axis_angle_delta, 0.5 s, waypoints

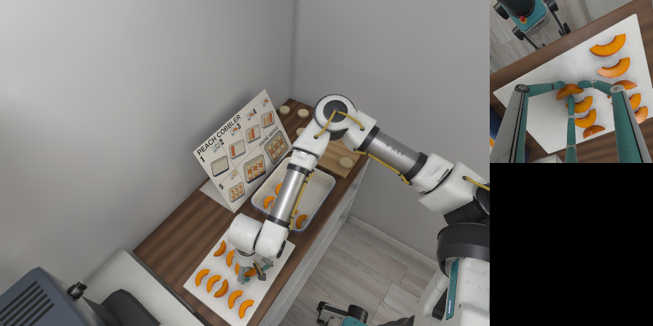R 502 49 24, 0 0 -100, 90 44 0, 32, tips 0 -22 199, 19 11 199, -20 11 199. Base. Camera 301 315 989, 36 -53 -77, -87 -48 -7

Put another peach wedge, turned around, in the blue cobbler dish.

position: -0.1 -0.1 0.0; rotation: 0.85 0.49 0.19 0.1; gripper: 1.1; thumb: 0.0 0.7 -0.2; index: -0.7 -0.4 -0.2; middle: 0.7 -0.4 -0.2
base: 0.0 0.0 0.0
